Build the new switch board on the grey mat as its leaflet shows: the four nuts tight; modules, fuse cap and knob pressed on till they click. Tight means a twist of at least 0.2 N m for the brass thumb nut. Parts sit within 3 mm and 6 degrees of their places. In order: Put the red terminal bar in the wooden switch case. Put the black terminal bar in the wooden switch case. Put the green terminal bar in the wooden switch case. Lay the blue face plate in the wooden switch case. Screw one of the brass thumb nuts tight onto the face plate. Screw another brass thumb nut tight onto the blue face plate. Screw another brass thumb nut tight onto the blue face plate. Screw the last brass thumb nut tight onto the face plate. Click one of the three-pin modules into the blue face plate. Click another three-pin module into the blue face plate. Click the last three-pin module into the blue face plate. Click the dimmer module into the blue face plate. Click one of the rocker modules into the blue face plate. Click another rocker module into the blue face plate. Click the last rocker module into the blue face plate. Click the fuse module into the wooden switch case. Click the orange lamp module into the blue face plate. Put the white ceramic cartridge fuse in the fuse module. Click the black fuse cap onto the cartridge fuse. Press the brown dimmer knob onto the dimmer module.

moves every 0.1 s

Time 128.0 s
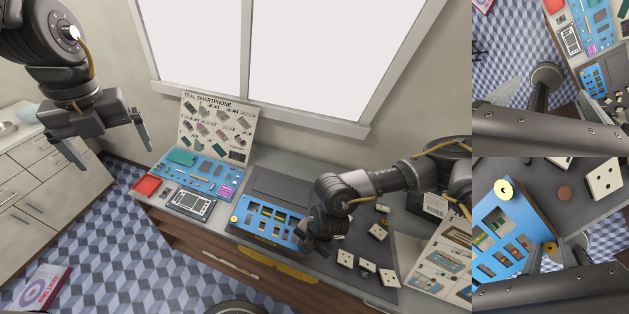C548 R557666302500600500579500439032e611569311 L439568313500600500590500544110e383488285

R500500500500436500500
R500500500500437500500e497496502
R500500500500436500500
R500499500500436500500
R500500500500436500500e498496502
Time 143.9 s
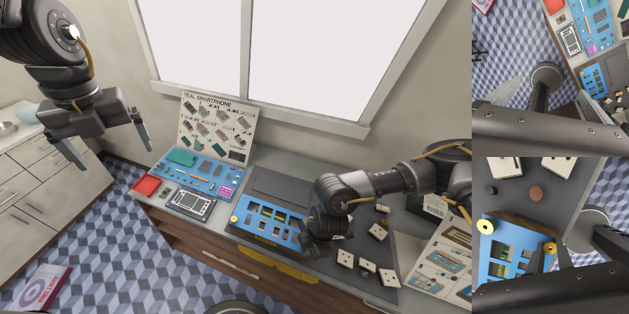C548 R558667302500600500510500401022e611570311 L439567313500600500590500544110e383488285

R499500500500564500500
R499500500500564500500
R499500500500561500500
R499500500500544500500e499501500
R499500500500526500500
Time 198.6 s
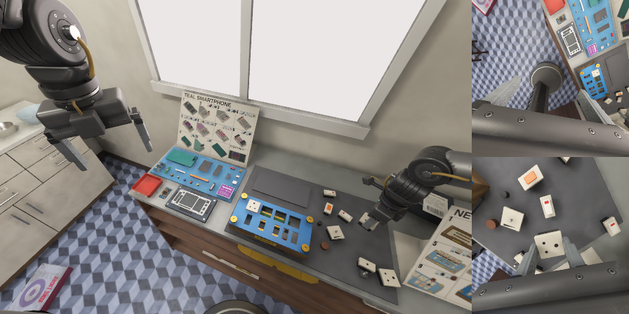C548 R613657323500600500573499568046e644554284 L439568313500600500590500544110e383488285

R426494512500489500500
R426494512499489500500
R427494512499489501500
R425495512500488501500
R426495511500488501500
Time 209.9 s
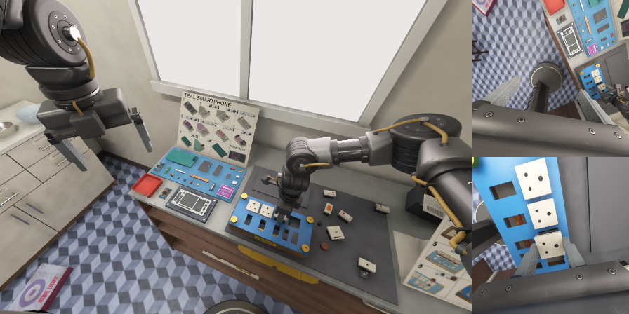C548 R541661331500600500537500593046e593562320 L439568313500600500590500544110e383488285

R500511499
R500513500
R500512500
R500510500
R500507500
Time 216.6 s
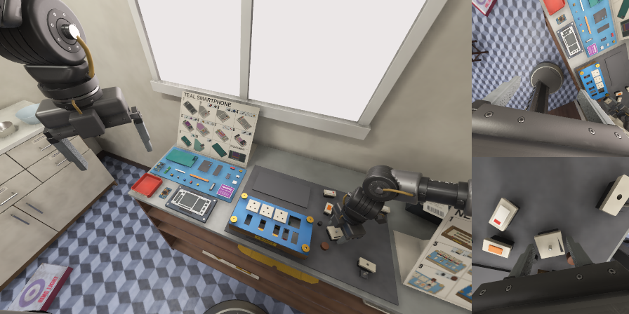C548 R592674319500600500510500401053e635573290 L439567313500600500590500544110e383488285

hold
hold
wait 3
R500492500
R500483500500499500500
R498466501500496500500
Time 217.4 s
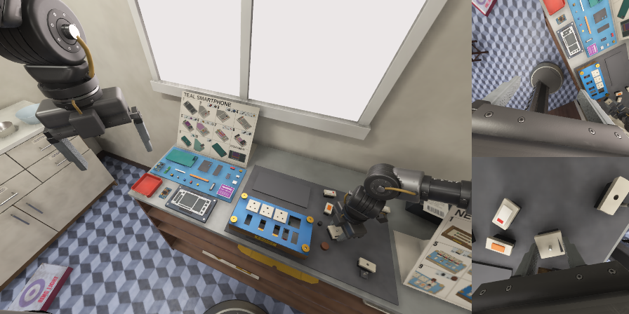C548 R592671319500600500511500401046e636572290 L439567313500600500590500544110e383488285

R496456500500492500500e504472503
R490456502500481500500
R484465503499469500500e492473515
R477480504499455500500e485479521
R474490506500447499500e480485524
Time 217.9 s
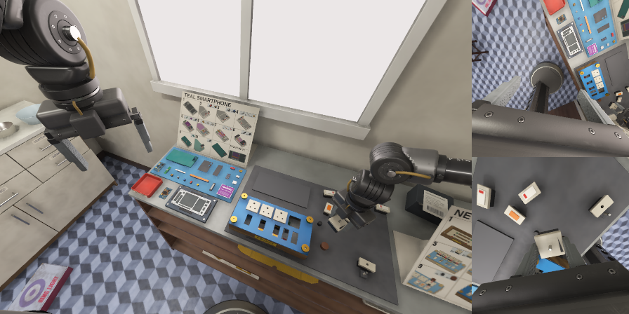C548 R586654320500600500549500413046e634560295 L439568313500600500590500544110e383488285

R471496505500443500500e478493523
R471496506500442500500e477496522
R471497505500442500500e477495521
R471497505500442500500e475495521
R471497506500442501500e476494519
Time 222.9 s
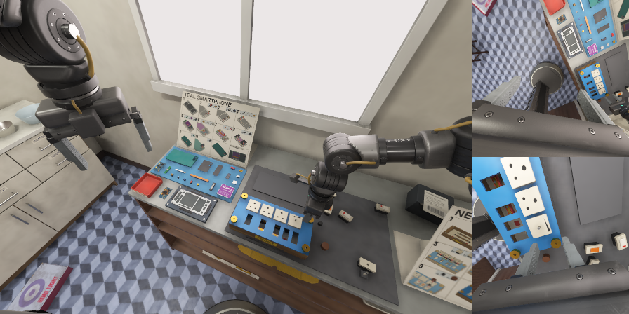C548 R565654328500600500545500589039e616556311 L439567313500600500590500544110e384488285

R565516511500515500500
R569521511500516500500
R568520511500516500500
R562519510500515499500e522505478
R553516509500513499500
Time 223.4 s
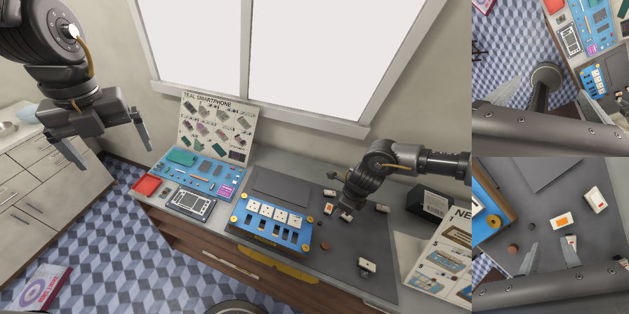C548 R593662333500600500565500576039e632560297 L439567313500600500590500544110e383488285

R537511507500509500500
R524507504500506500500
R511503503
hold
hold
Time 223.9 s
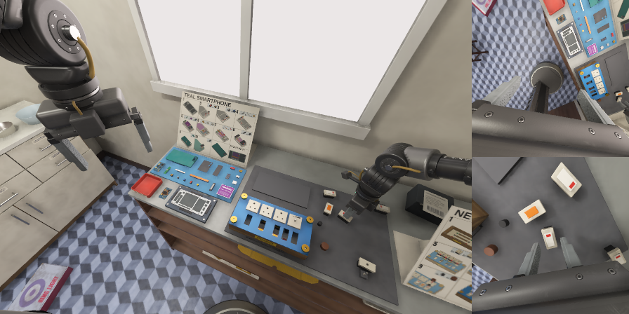C548 R608667336500600500574500568039e634562294 L439568313500600500590500544110e383488285

hold
hold
R500504500
R500508500500499500500
R499513499
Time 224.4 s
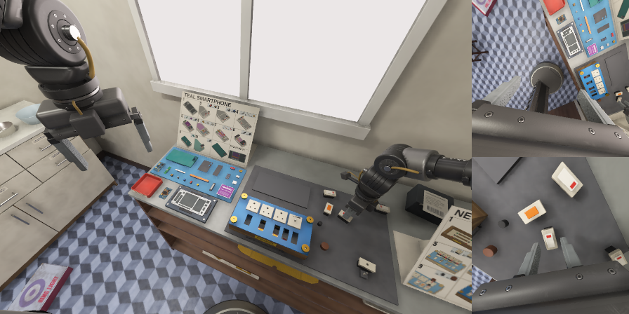C548 R608668336500600500573500568039e634562295 L439568313500600500590500544110e383488285

R499515500
R500514500
R500511500
R500506500501499500500
hold
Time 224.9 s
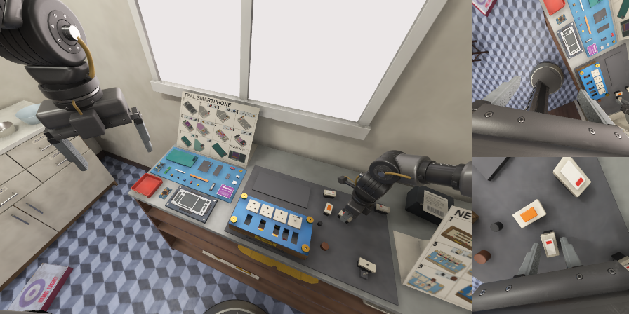C548 R608674336500600500573500569039e632566295 L439568313500600500590500544110e383488285

hold
hold
R500499500500500500477
hold
hold
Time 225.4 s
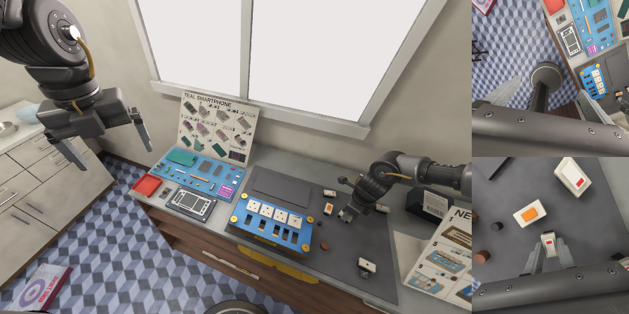C548 R608674336500600500572500569026e633566295 L439568313500600500590500544110e383488285

hold
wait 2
R500493500
R499483500500501500490
R492468500500503500500
R483459498500506500500
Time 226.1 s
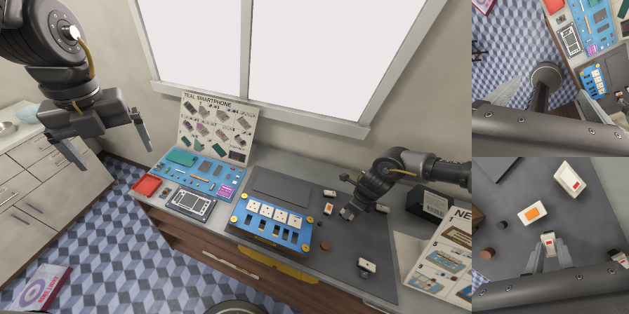C548 R607668336500600500573500568024e634563294 L439568313500600500590500544110e383488285

R465460497500512500500
R448470496499517500500e484488518
R434481496499521500500e471496529
R428487496499524500500e464499533
R425490495499525500500
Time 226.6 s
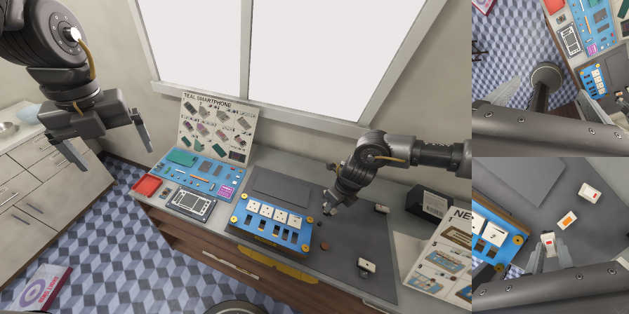C548 R581654334500600500590500544024e626558303 L439568313500600500590500544110e383488285

R425490495500526500500
R426490494500526500500e445493535
R426491494500526500500e440488533
R426490495500525500500e434484530
R425490494500525500500e434491524
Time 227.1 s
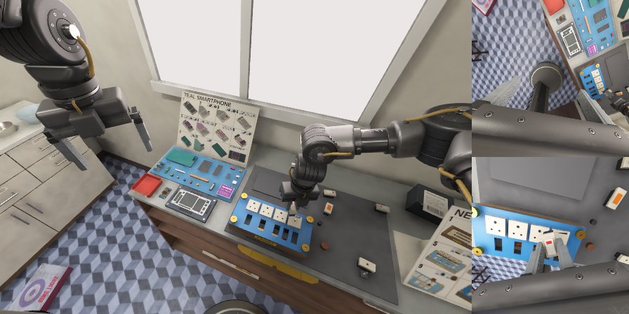C548 R545650331500600500600500502024e598555319 L439568313500600500590500544110e383488285

R427490494500525500500e432489519
R430492495500524501500e434490514
R442497496500520501500
R456507496500515500500
R475521498500509500500
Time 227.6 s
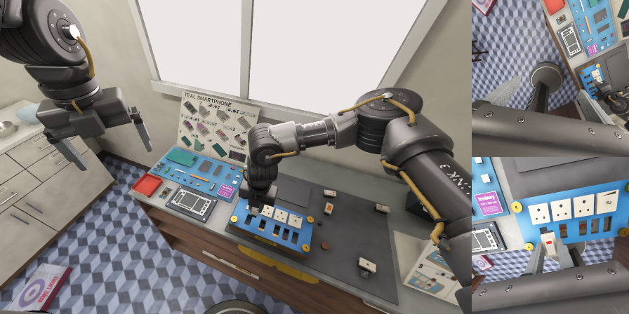C548 R514647328500600500594499467024e569553325 L439567313500600500590500544110e384488285

R488531500500505500500
R498532500
R500524500
R501513500
hold
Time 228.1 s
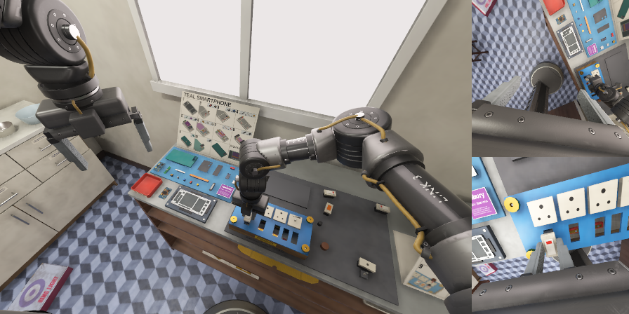C548 R511660328500600499593499462024e564562324 L439567313500600500590500544110e383488285

hold
hold
hold
R500503500
R500507500
R500510499
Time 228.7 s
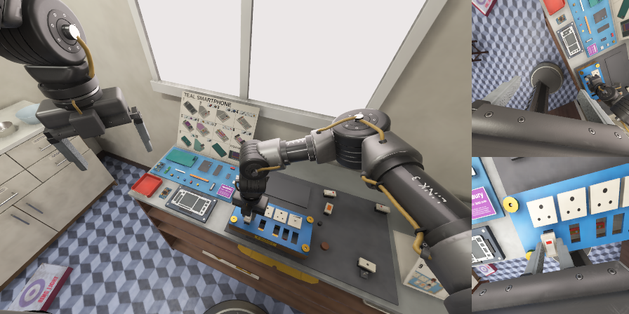C548 R511661328500600500593499462024e564563324 L439567313500600500590500544110e383488285

R500511500
R500511500
R500511500
R500510499
R500510499
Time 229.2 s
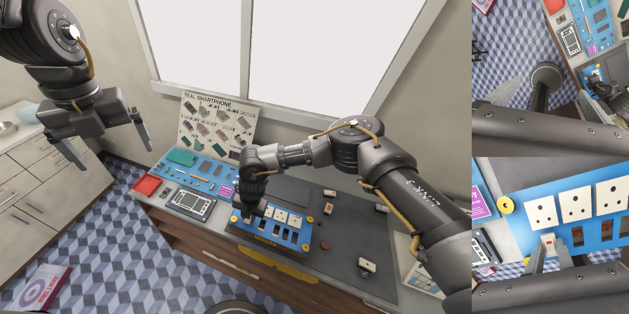C548 R511665328501600500593499462024e563566324 L439567313500600500590500544110e383488285

R500511499
R500511500
R500508500
hold
hold
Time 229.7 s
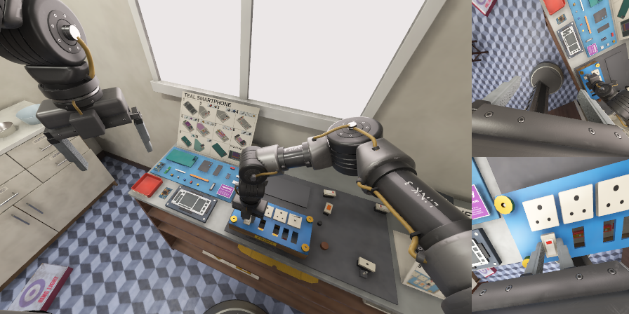C548 R511666328500600500593500463024e563567324 L439567313500600500590500544110e383488286

hold
R500503500
R501499500
hold
R500498500500500500500
hold
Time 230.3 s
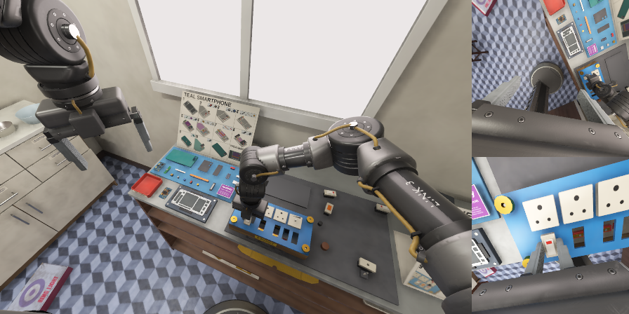C548 R511666328500600500593500463024e563567323 L439567313500600500590500544110e383488285

hold
hold
R500499500500500500515
R500500500500500500510
hold
hold
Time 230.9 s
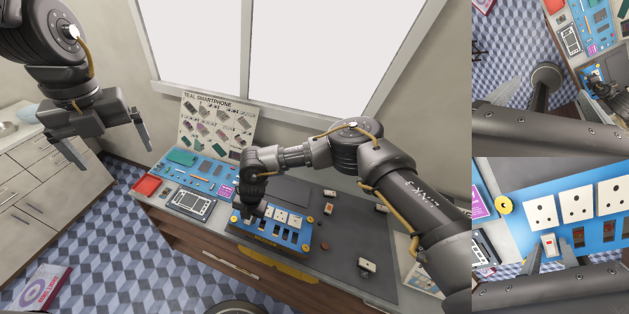C548 R511666328500600500593500462034e563567323 L439567313500600500590500544110e383488285

hold
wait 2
R501493500
R502484500
R506472502500503500500
R514465505500506500505e517473503
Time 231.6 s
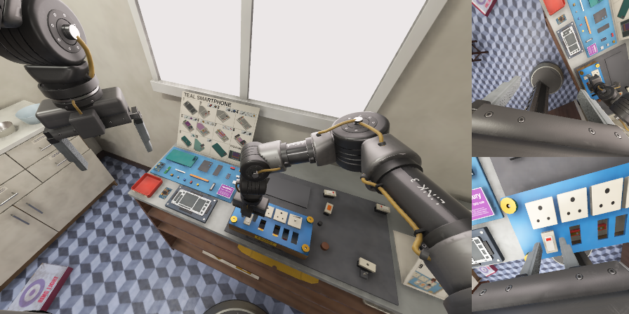C548 R511662328500600500593500462034e565563324 L439567313500600500590500544110e383488285

R528471510500512500500e530475501
R541484515500517500500
R555499519499523500500
R563507523500527500500
R568512524500529500500
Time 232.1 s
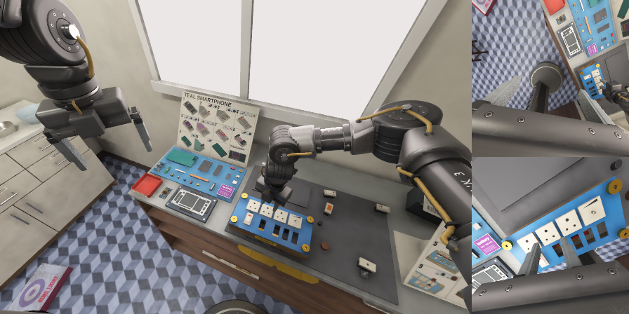C548 R533654336500600500576500435039e585558323 L439567313500600500590500544110e383488285

R568512524500529500500
R567512524500529500500
R567512524500529500500e540506483
R566512524500529500500e533505484
R567512524500529500500e528505485
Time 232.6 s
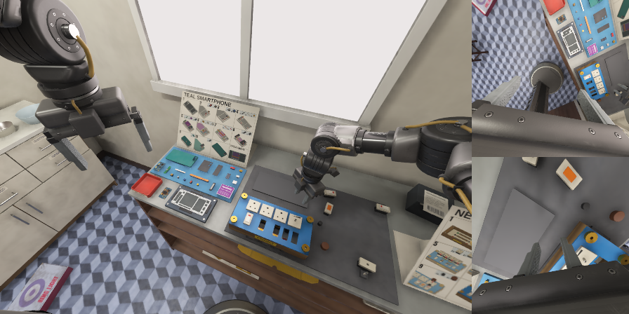C548 R566660349500600500535500406039e606561315 L439567313500600500590500544110e383488285

R567512524500529499500
R566512524501528499500
R558510521501525500500
R548509517501521500500
R533505512500515500500
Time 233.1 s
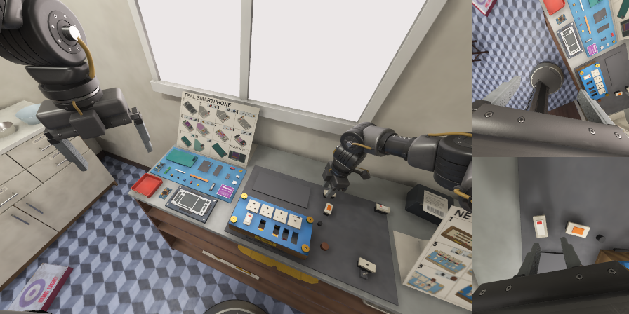C548 R593665359500600500494500400039e614566310 L439568313500600500590500544110e383488285

R521504508500510499500
R509501504
R503500502
hold
hold
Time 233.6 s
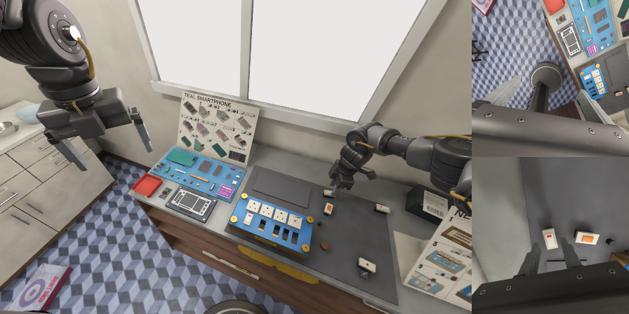C548 R601667362500600500482500402039e613567310 L439568313500600500590500544110e383488285

hold
R499504500
R499508500
R499513499
R500515500
R500515499
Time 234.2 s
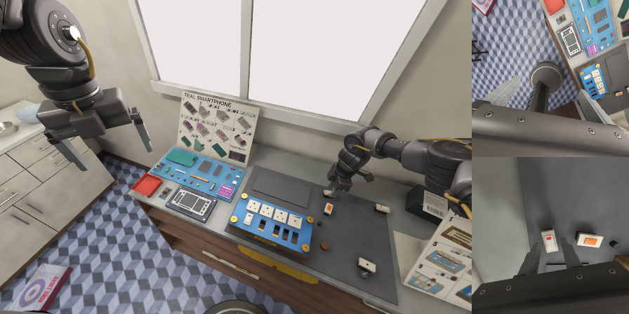C548 R601670362500600500482500402039e611570311 L439568313500600500590500544110e383488285

R500511500
R500507500
hold
hold
hold
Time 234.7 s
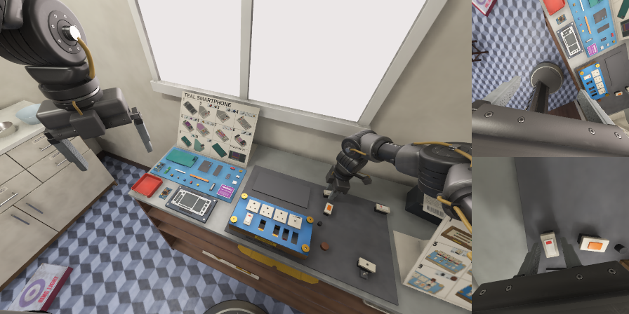C548 R601674362500600500483500402039e610572311 L439568313500600500590500544110e383488285

R500499500500501500477
hold
hold
hold
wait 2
R500492499
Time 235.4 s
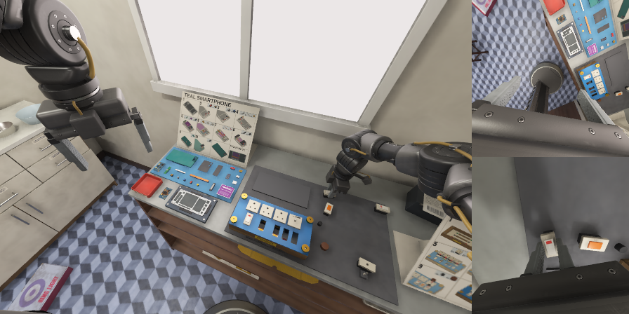C548 R601674362500600500482500402024e610572311 L439568313500600500590500544110e383488285

R499483499500499500500
R494468497500496500500
R485460492500492500500e515471498
R470462485500485501500e513470498
R455473477500478500500
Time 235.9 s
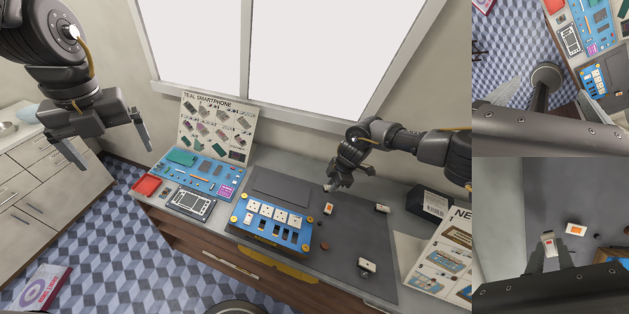C548 R593659358500600500496500400024e616562310 L439567313500600500590500544110e383488285

R442483471499471500500
R435490468499467500500
R432493468499466501500
R432494467499466501500e474495515
R433493467500466500500e465494519
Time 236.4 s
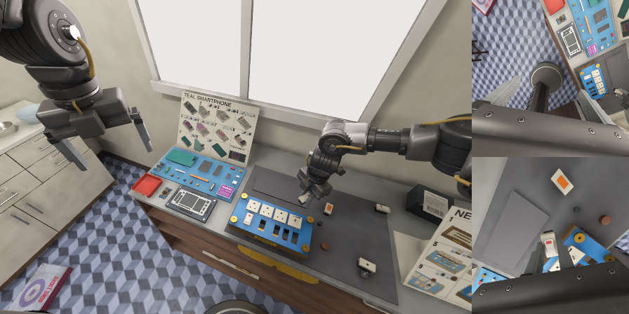C548 R561654342500600500549500413024e609558314 L439568313500600500590500544110e383488285

R433493466500466500500
R433493467500466500500
R434494468499467500500
R441495471499471500500
R451498475499476500500
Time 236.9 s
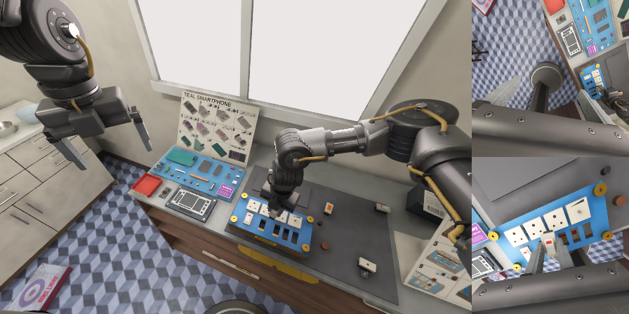C548 R531650326500600500587500451024e587556322 L439567313500600500590500544110e384488285

R467508483500484501500
R480520489500490501500
R493525496e489515500
R498522499500498500500e494513499
R500512501e499508499
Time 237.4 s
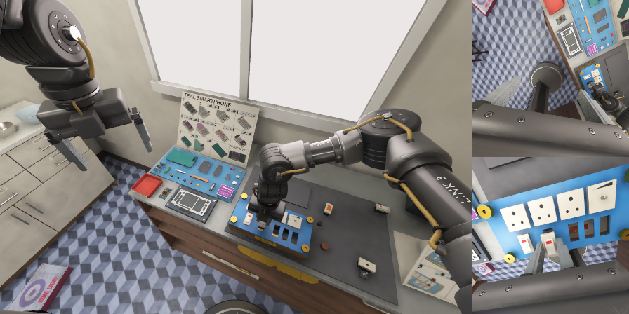C548 R523660322500600500593500463024e577562323 L439568313500600500590500544110e383488285

Re499503500
hold
hold
hold
R501503500
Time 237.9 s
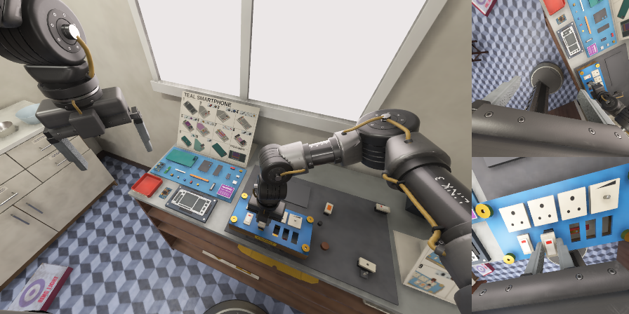C548 R523660323500600500593500463024e577562324 L439567313500600500590500544110e383488285

R501507500500501500500
R500510499
R500511499
R500511500
R500511500
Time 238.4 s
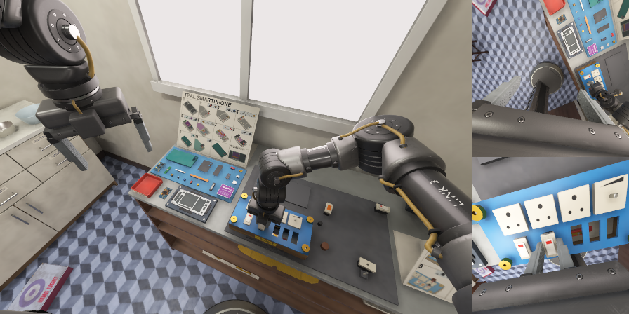C548 R523664323500600500593500462024e576566323 L439567313500600500590500544110e384488285

R500510500
R500509500
R500510500
R500511500
hold
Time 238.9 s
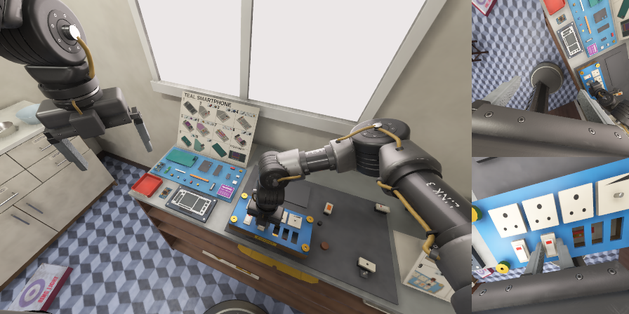C548 R523667323500600500593500462024e576568323 L439567313500600500590500544110e383488285

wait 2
R501503500
R501499500
hold
R500498500
hold
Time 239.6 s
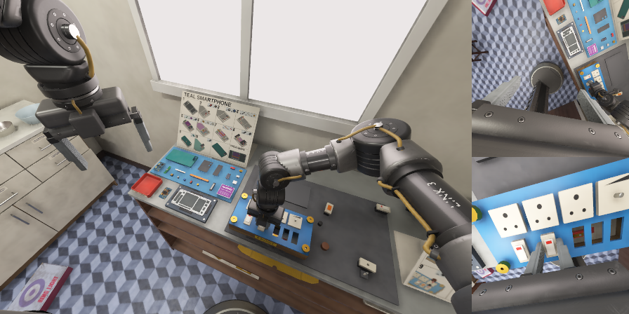C548 R523666322500600500593500462024e576567323 L439567313500600500590500544110e384488285

hold
hold
R500499500500500500515
R500500500500500500510
hold
hold
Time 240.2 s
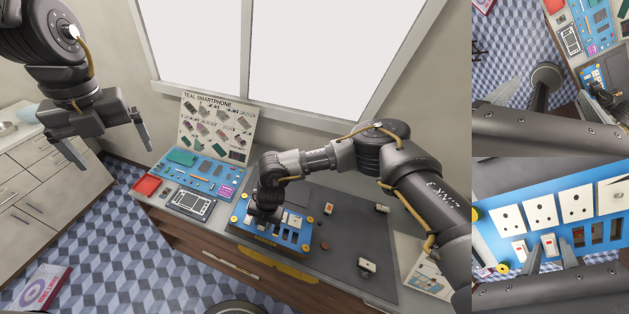C548 R523666323500600500593500462034e576567323 L439567313500600500590500544110e383488285

hold
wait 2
R500493499
R501483499
R504467501500498500500
R511458502500496500505
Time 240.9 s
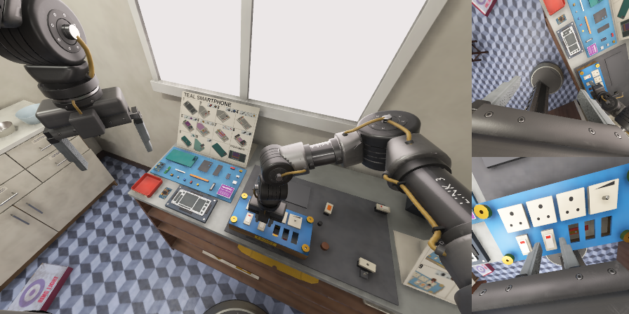C548 R524660322500600500593500463034e577563323 L439567313500600500590500544110e383488285

R524462504500492500500
R540474506500487500500
R556491509499480500500e550483488
R568503511499476500500
R572511511499474500500
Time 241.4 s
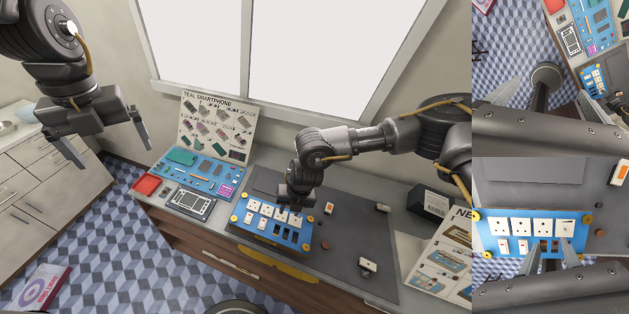C548 R548649327500600500600500492039e597551319 L439566313500600500590500544110e383488284

R574511512500474500500
R573512512500474500500e551498472
R574511512500474500500e546496471
R574511511500474500500
R573512511501473500500
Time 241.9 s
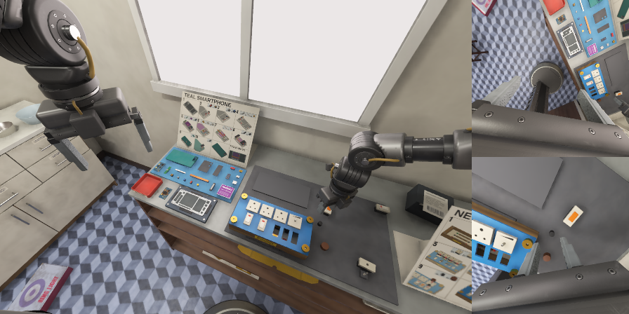C548 R584656333500600499594501535039e623552306 L439568313500600500590500544110e383488285

R573513511501473500500e533507471
R574512512500473500500e527508474
R574511512500474500500
R573511512501474500500e516508484
R572511512501473499500e510509488
